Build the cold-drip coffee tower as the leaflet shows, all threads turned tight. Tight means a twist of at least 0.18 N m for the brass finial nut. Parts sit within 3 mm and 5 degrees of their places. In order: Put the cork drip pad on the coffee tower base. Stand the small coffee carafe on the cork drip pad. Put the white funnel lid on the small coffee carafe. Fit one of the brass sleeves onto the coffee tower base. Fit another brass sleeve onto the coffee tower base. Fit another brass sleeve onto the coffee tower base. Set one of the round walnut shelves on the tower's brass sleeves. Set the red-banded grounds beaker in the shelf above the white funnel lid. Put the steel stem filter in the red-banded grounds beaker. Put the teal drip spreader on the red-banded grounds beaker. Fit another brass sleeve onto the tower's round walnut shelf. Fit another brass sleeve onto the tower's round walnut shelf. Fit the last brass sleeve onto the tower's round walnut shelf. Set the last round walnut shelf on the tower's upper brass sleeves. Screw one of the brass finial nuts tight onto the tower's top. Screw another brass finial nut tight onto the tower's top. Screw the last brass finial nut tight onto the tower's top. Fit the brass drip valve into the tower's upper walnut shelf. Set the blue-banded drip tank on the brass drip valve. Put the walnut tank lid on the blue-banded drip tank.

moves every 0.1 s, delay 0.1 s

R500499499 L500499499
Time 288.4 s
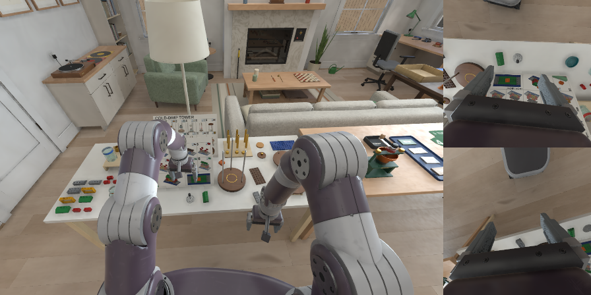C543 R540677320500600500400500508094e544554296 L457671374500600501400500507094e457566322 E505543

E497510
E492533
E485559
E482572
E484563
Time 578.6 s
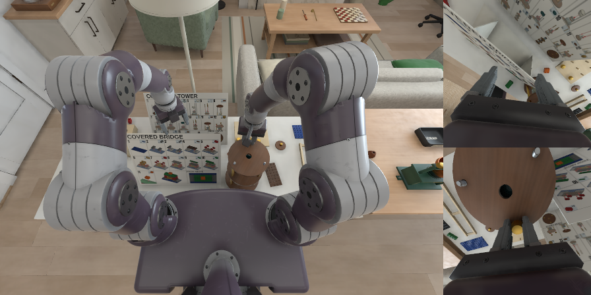C562 R528657338500600501402500518025e539544298 L454649350500600500584500554080e455548296 E500562

hold
hold
R501499500500512500500
R501499500500523500500
R501499500500527500500
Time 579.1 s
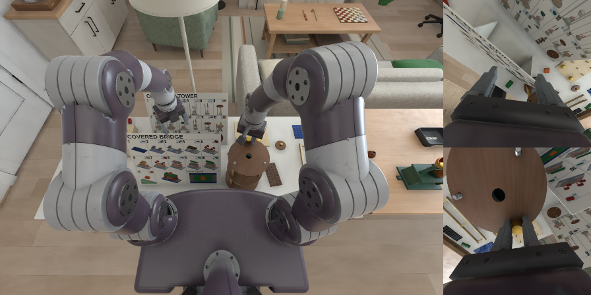C562 R528657338500600501407500537025e539544298 L454649350500600500584500554080e455548296 E500562

R502499499501526500500
R502499499501518500500
hold
hold
hold
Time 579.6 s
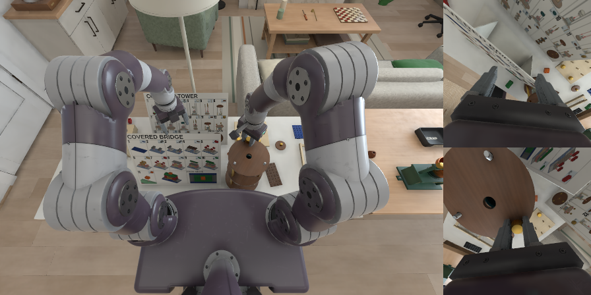C562 R528657338500600501422499563025e539544298 L454649350500600500584500554080e455548296 E500562

R501499498500500500510
R501499498500500500509
hold
hold
hold
hold
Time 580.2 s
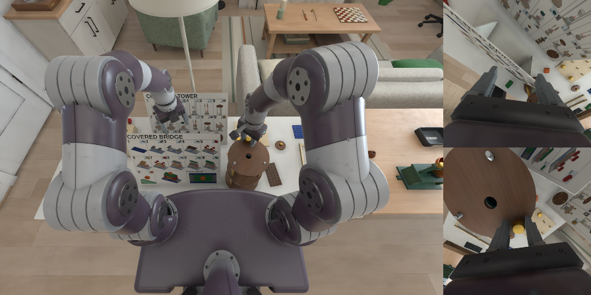C562 R528657338500600501422500563034e538544298 L454649350500600500584500554080e454548296 E500562

R501493499
R501482499
R502478502500498500500
R504484507500495500500
R507494514500490500500
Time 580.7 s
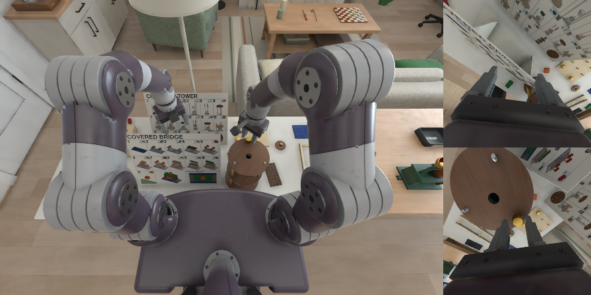C562 R528650339500600501421499561034e540541294 L454649350500600500584500554080e454548297 E500562

R511501520500485500500
R513505523499482500500
R512507523500481500500
R511509522501482500500
R509512520501482500500
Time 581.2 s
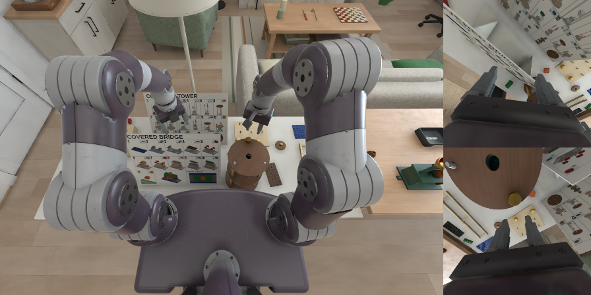C562 R534652350500600500407500536034e542544301 L454649350500600500584500554080e454548296 E500562

R506516519500481500500
R504519518500481500500
R501521516501482500500
R499522514501482500500
R498523512501481500500
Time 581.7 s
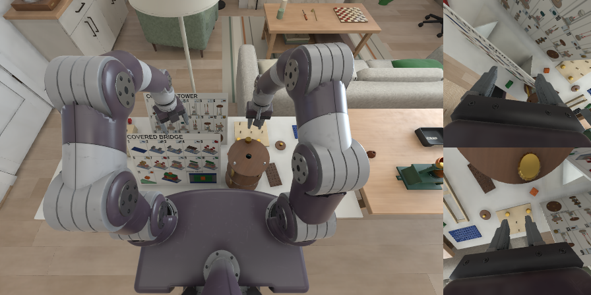C562 R536662360499600500400499502034e542553312 L454649350500600500584500554080e454548296 E500562

R497524510501481500500
R496524509501482500500
R495524508501482500500
R494525507500481500500
R494525507500481500500
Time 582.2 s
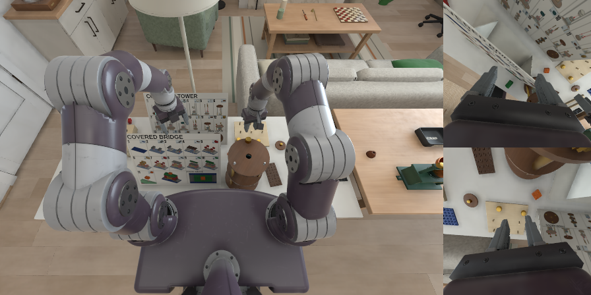C562 R534675366500600500406500467034e540564321 L454649350500600500584500554080e454548296 E500562

R494524508501482500500
R495524507501482500500
R495524507501482500500
R494525508501482500500
R494524508501482500500
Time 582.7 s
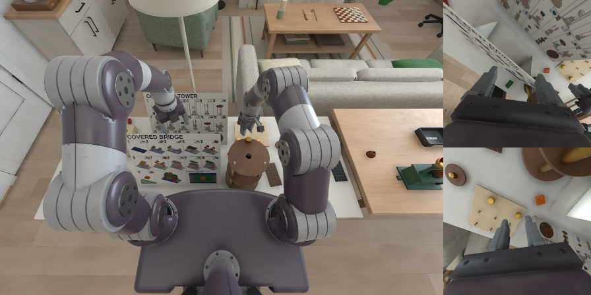C562 R531689371500600500422500437034e538576328 L454649350500600500584500554080e454548296 E500562

R494525507500481500500
R495524507500482500500
R495525507501482500500
R495525508501482501500
R494524508501482501500
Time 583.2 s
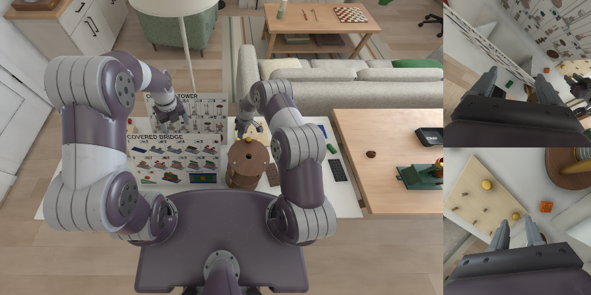C562 R528705376500600499452500413034e535593334 L454649350500600500584500554080e454547296 E500562

R495524507501482500500
R495523507501483500500
R496517505501487500500
hold
hold
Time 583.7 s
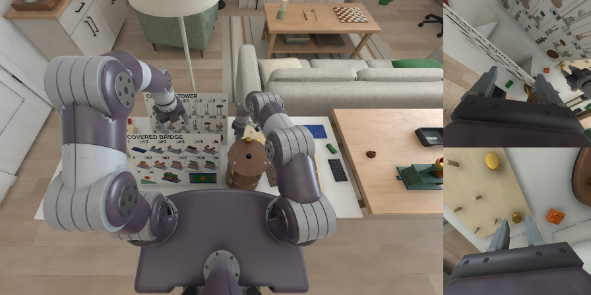C562 R525715379500600500475500403034e534603336 L454649349500600500584500554080e454547296 E500562

R500499499500500500500
R500499499
hold
hold
hold
R500499499500500500506
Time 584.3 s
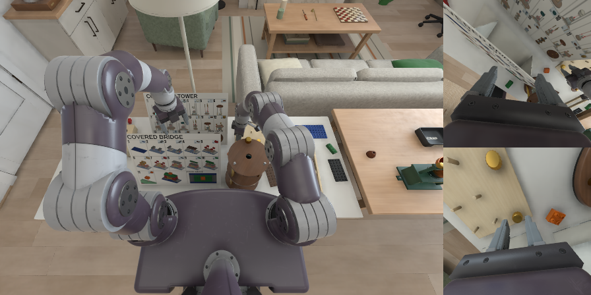C562 R525715379500600500475500403034e533604336 L454649350500600500584500554080e454548296 E500562

hold
hold
hold
R500504499
R500512499
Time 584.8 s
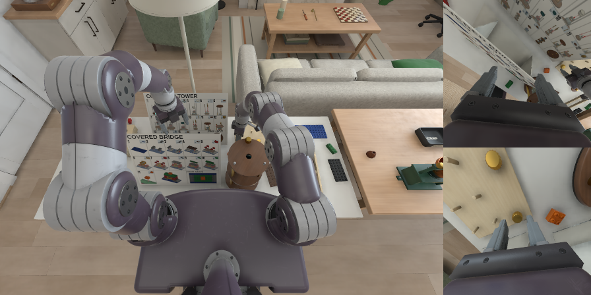C562 R525715379500600500475500403040e533604336 L454649350500600500584500554080e454548296 E500562

R500518499
R501520499
R501516499
hold
hold
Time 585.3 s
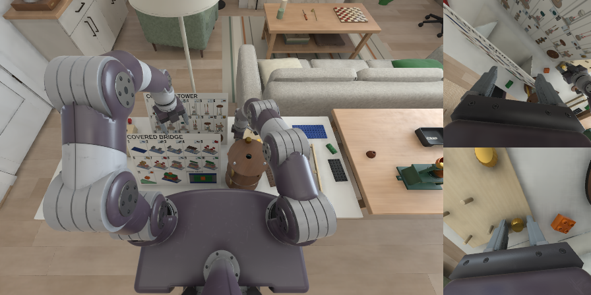C562 R525724379500600499475500403040e533612336 L454649349500600500584500554080e454547296 E500562

hold
R500499499
R500499499501500500478
hold
hold
hold
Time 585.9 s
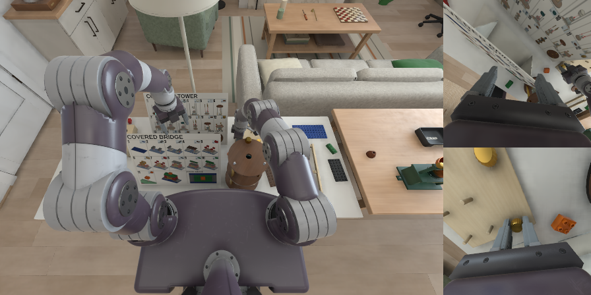C562 R525724379500600501475501403025e533612336 L454649350500600500584500554080e454548296 E500562

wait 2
R500497499500500500490
R500486499
R500473499500499500500
R500465496500494500500
R499464492499487500500
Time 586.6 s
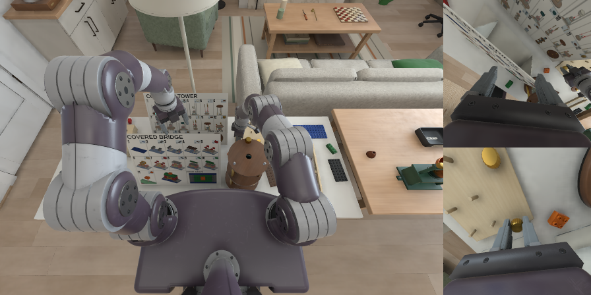C562 R525717379500600501477501403025e533607336 L454649349500600500584500554080e454547296 E500562

R498465489499483500500
R498467488499482500500
R498468488499481500500
R498467489500481500500
R499468488500481500500
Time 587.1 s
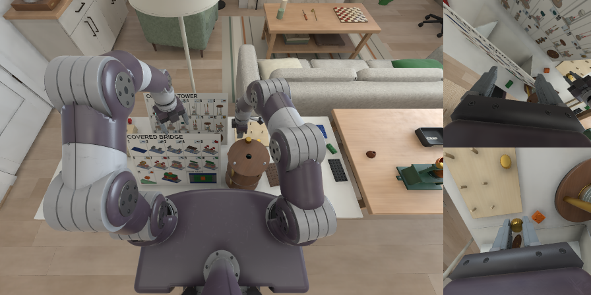C562 R524699373500600501509501400025e533588332 L454649350500600500584500554080e454548296 E500562

R498468488499481500500
R498468488499481500500
R498468488499481500500
R498468488499481500500
R498468488500480500500
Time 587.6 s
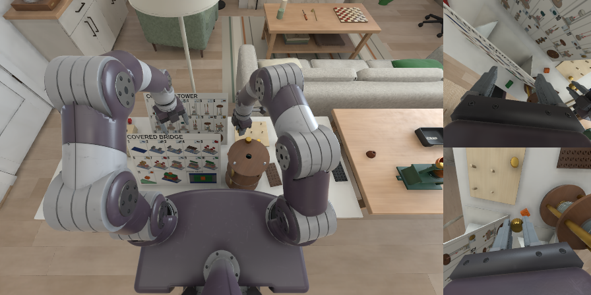C562 R523682367500600500542500409025e533572325 L454649350500600500584500554080e454548296 E500562

R498468488500480500500
R498468488499481500500
R498468487499481500500
R498469485499481500500
R497471483500481500500
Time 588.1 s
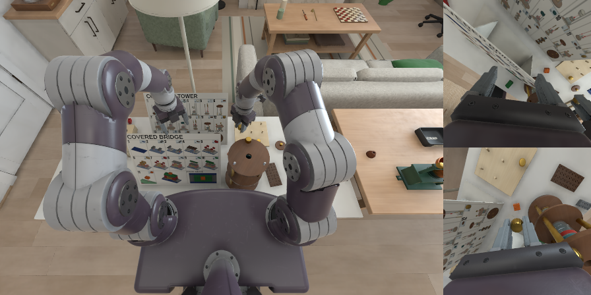C562 R522666361500600501571500430025e534559316 L454649350500600500584500554080e454548296 E500562

R496472480500481500500
R496474478499481500500
R496476476499481500500
R495480473499482500500
R495483471500482500500
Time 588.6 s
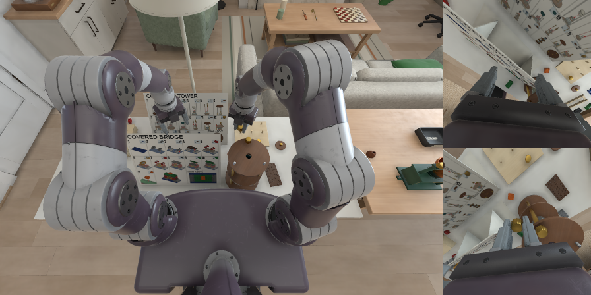C562 R520652350500600501591500459025e535547304 L454649350500600500584500554080e454548296 E500562

R494486470500481500500
R494488469499481500500
R494491467499481500500
R494493467499481500500
R495494467499481500500
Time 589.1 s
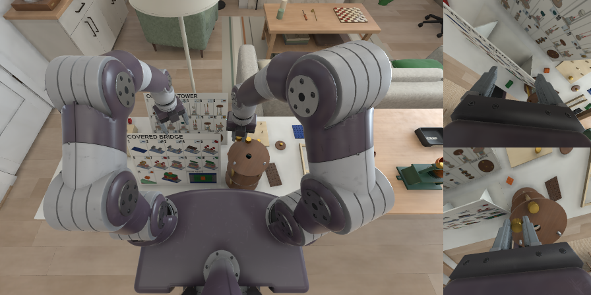C562 R517646334500600501600500493025e536540290 L454649350500600500584500554080e454548296 E500562

R494494467499481501500
R494494467500481501500
R494495468500482500500
R496500474499486500500e500493491 Le500501500
R497505483499492500500
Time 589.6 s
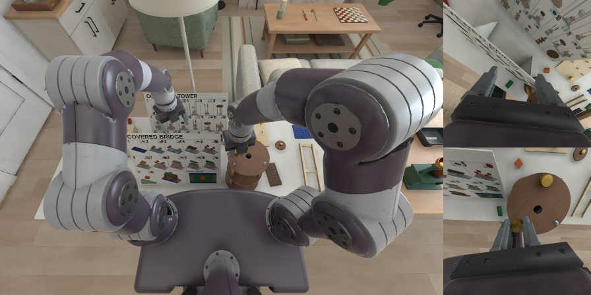C562 R514645316500600501596500528025e538535278 L454649350500600500584500554080e454548297 E500562

R498505491499496500500
hold
hold
hold
hold
hold
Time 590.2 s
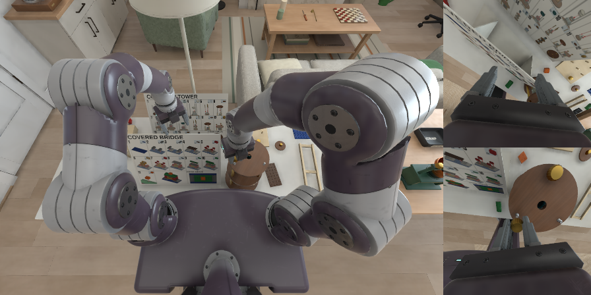C562 R513647314500600500595500532025e537535278 L454650350500600500584500554080e454549296 E500562

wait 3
R500509499501500500500
R501519499501500501500
R501518499
R500512499
R500509499
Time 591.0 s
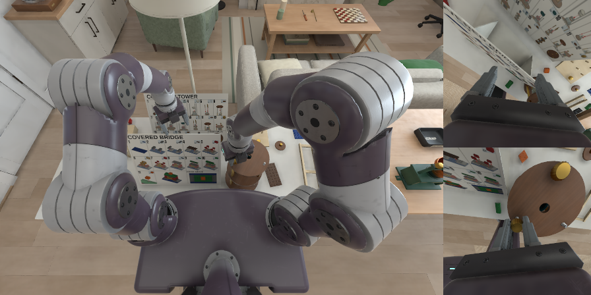C562 R513653314499600500595501532025e534538282 L454650350500600500584500554080e454549296 E500562

R500508499
hold
hold
R501501499500523500505
R501501499500546500500
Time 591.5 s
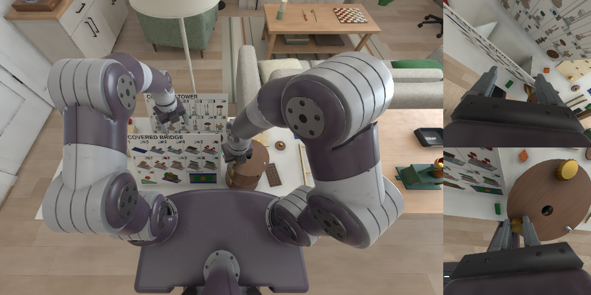C562 R513656314499600501595501532025e533539284 L454650350500600500584500554080e454549296 E500562

R501501499500556500500
R501501499500556500500
R501501499500556500500
R501501499500556501500
R501501499500556501500
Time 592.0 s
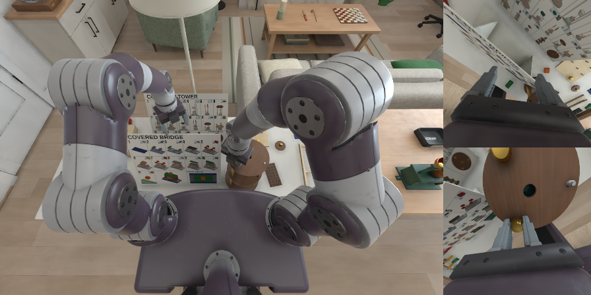C562 R513656314500600501581501442025e533539284 L454650350500600500584500554080e454549297 E500562

R501501498500556500500
R501501498499557500500
R501501498499556501500
R501501498500556501500
R501501498500556500500
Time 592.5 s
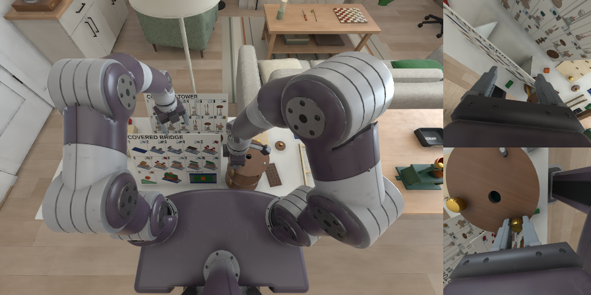C562 R513656314499600501491501400026e534539284 L454650350500600500584500554080e454549296 E500562

R501501498499557500500
R501501498499556501500
R501501498499557501500
R500501498499556500500
R500501498499557500500
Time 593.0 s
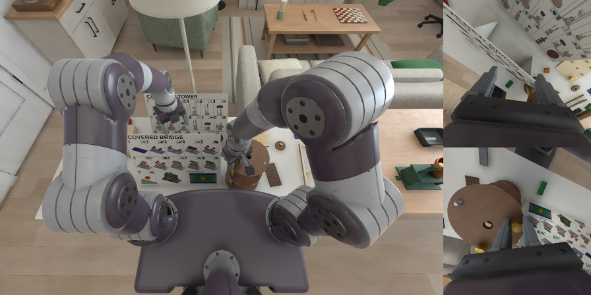C562 R513656314499600501410500456026e534539284 L454650350500600500584500554080e454549296 E500562

R500501498500556501500
R500501498500556501500
R500501498499557501500
R500501498499556501500
R500501499500556500500
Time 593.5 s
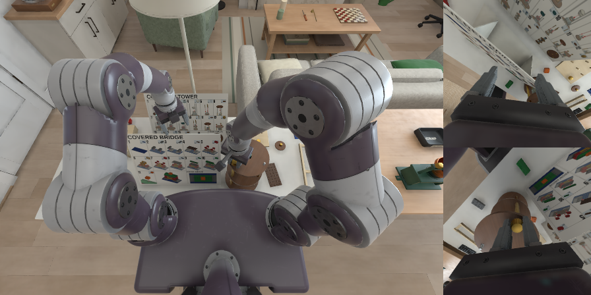C562 R513656314499600501417499555025e533539284 L454650350500600500584500554080e454549296 E500562

R500501499500556500500
R500501499500557501500
R500501499500557501500
R500501499500556500500
R500501499500557500500
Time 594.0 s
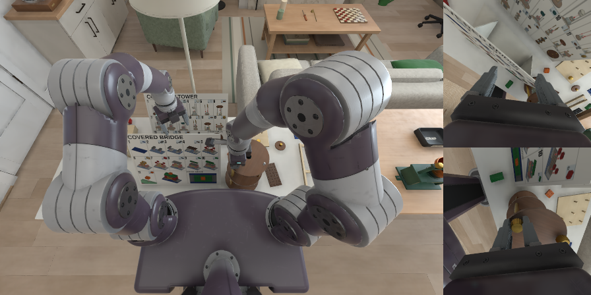C562 R513656314499600501516499599025e533539284 L454650350500600500584500554080e454549297 E500562

R500501499500552501500
R500501499500533501500
R500501499500512500500
hold
hold
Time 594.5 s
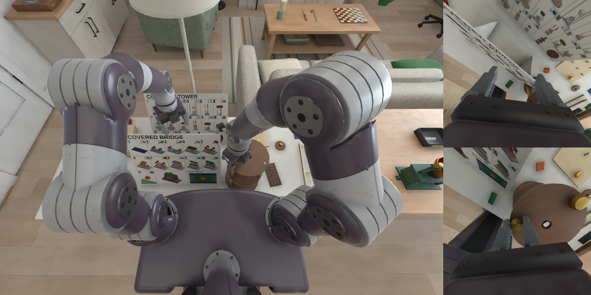C562 R513656314499600501568499573025e533539284 L454650350500600500584500554080e454549297 E500562

R500501499500477500510
R500501499500454500508
R500500499500445500500
R501499498500444500500
R501499498500443500500
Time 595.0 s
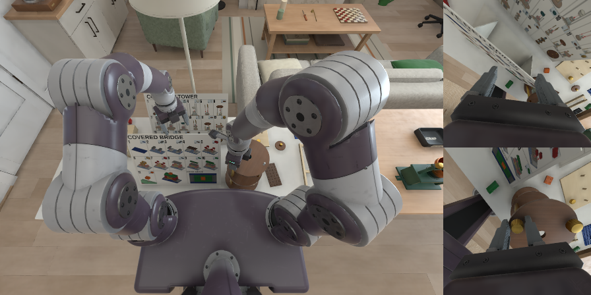C562 R513657314499600501522499598033e533539284 L454650350500600500584500554080e454549296 E500562

R501499499501444500500
R500499499501444500500
R500499499500444499500
R501500499500444499500
R501500499500444500500
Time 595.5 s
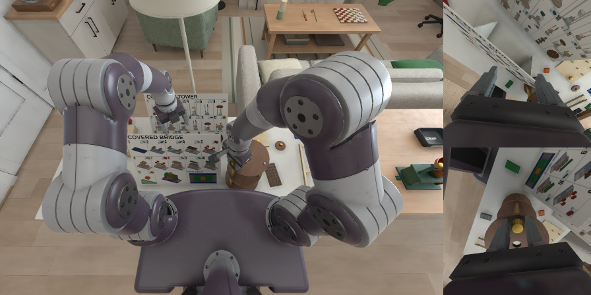C562 R513656314499600501426499568033e533539284 L454650350500600500584500554080e454549296 E500562

R501499499500444500500
R500499499500445500500
R500500499501445500500
R500500499501444499500
R501499499500444499500
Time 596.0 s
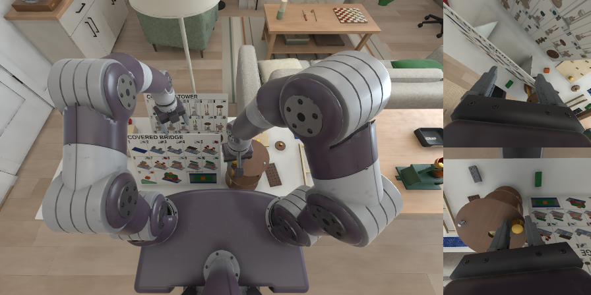C562 R513657314499600501408499462033e533539284 L454650350500600500584500554080e454549296 E500562

R501499500500443500500
R500499500500443500500
R500500499501443500500
R500500499501444500500
R501499499501444499500
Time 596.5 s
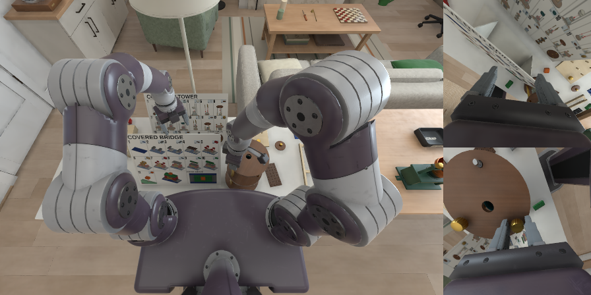C562 R513657314499600501477501403033e533539284 L454650350500600500584500554080e454549296 E500562

R501499499500445499500
R500499499500444500500
R500499499500444500500
R501500499501444500500
R501500499501444500500
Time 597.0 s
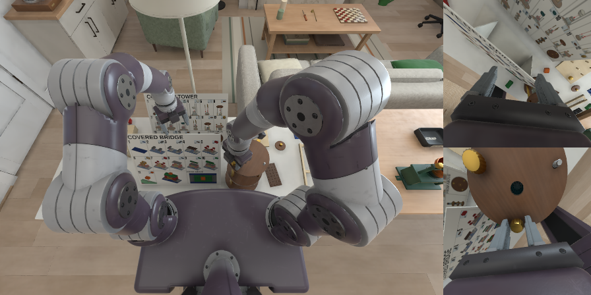C562 R513656314499600501572501431033e533539284 L454650350500600500584500554080e454549296 E500562

R500499499501444500500
R500499499500443499500
R500499499500448499500
R500500499500468500500
R501500499500488501500
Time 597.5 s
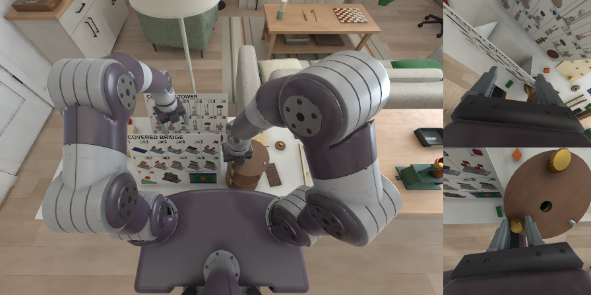C562 R513657314500600501597500526033e533539284 L454650350500600500584500554080e454549296 E500562

R501499499500498500500
hold
hold
R500500499500523501487
R500500499500546501500
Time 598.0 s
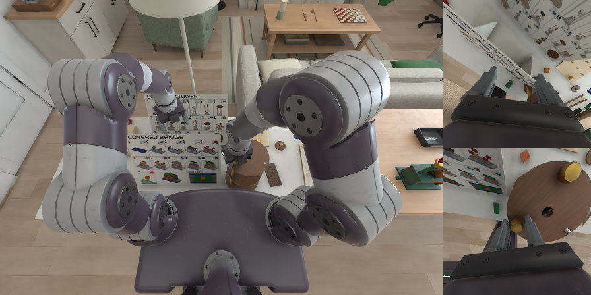C562 R513656314500600501593500536033e533539284 L454650350500600500584500554080e454549296 E500562

R501500499500556500500
R501500499500556500500
R501500499500557500495
R501500499500556500500
R501500499500555501500
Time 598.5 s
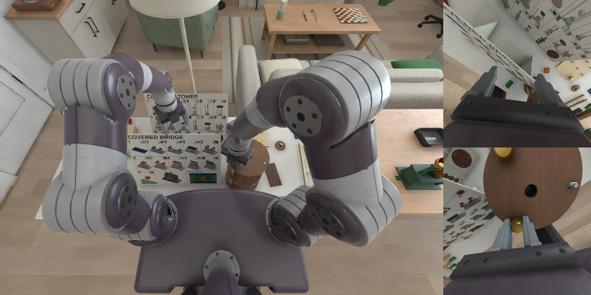C562 R513657314499600501583501444025e533539284 L454650350500600500584500554080e455549296 E500562

R501500499500555501500
R501500499500556500500
R501500499499556500500
R501500499500557501500
R501500499500556501500
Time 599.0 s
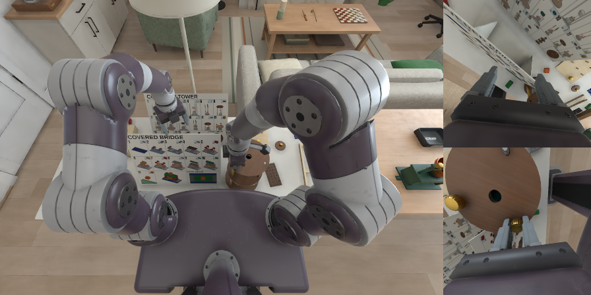C562 R513657314500600501494501400025e533539285 L454650350500600500584500554080e455549296 E500562

R501500499499555501500
R501500499499556500500
R501500499500557500500
R501500498500557500500
R501500498500556501500
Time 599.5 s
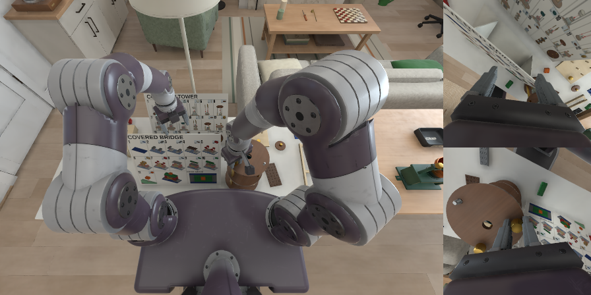C562 R513657314500600501407500464025e533539285 L454650350500600500584500554080e454549296 E500562

R501500498500556501500
R501500498500555501500
R501500498500556501500
R501500498500556501500
R501500498500556501500
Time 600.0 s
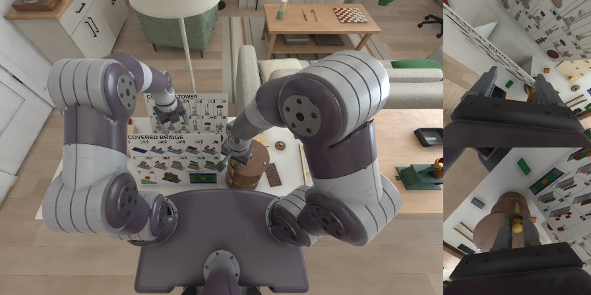C562 R514657314500600501416499554025e533539284 L454650350500600500584500554080e454549296 E500562

R501500499500556501500
R501500499500556501500
R501500499500555500500
R501500499500555500500
R501500499500556501500
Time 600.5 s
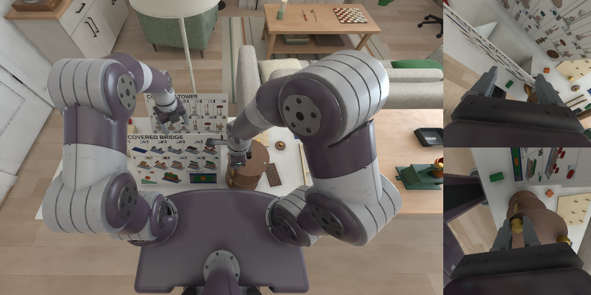C562 R514657314500600501505499600025e533539285 L454650350500600500584500554080e455549297 E500562

R501500499500553501500
R501500499500533500500
hold
hold
R501500499500500500500
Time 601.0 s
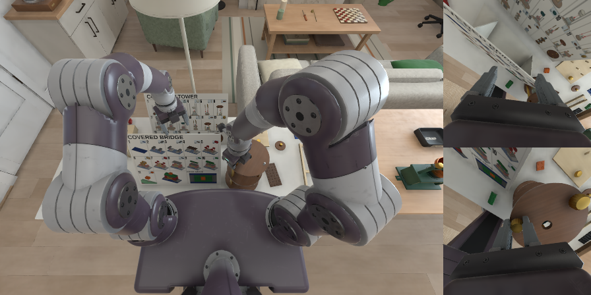C562 R514657314499600501568500573025e533539285 L454650350500600500584500554080e455549296 E500562

R501500499500496500510
R501500499500477500508
R501500499500456500500
R500499499500447500500
R500499499500444500500
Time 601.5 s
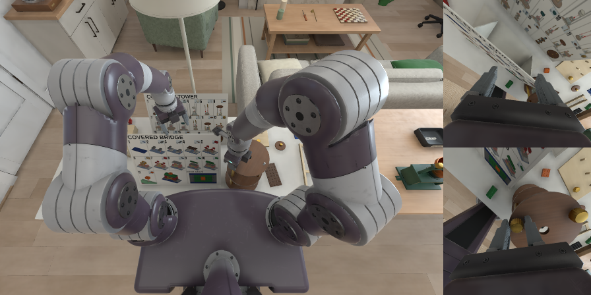C562 R514657314499600501541499591033e533539285 L454650350500600500584500554080e454549296 E500562

R500499499500443500500
R500499499501445499500
R500499500501444500500
R500500499500444500500
R501500499500444500500
